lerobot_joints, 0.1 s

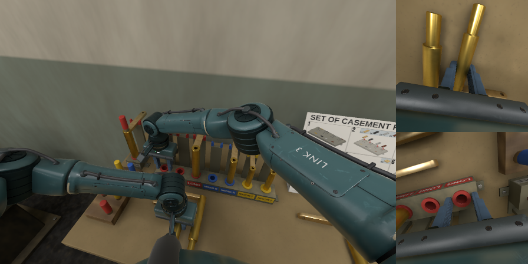R joints 84 -9 -114 44 103 -69 76, 538 51 57, 0 0 -100, 41 91 0, 40. L joints 75 16 -110 105 68 -71 73, 334 11 13, 1 -1 -100, 39 92 0, 23. Torso joints 482. Base. Camera 112 -14 571, 76 -12 -64, -16 -99 0
{"right_j1.pos": 83.7, "right_j2.pos": -9.0, "right_j3.pos": -114.1, "right_j4.pos": 44.4, "right_j5.pos": 102.7, "right_j6.pos": -69.2, "right_j7.pos": 76.4, "right_grip.pos": 36, "left_j1.pos": 75.4, "left_j2.pos": 15.8, "left_j3.pos": -110.3, "left_j4.pos": 105.4, "left_j5.pos": 68.3, "left_j6.pos": -70.8, "left_j7.pos": 73.0, "left_grip.pos": 21, "t1.pos": 482.2, "forward.pos": 0.0, "left.pos": 0.0, "turn_left.pos": 0.0}

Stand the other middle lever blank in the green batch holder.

{"right_j1.pos": 83.4, "right_j2.pos": -9.0, "right_j3.pos": -114.2, "right_j4.pos": 44.2, "right_j5.pos": 102.6, "right_j6.pos": -68.9, "right_j7.pos": 76.3, "right_grip.pos": 45, "left_j1.pos": 75.4, "left_j2.pos": 15.7, "left_j3.pos": -110.3, "left_j4.pos": 105.2, "left_j5.pos": 68.4, "left_j6.pos": -70.9, "left_j7.pos": 72.9, "left_grip.pos": 1, "t1.pos": 481.9, "forward.pos": -0.1, "left.pos": -0.1, "turn_left.pos": 0.0}
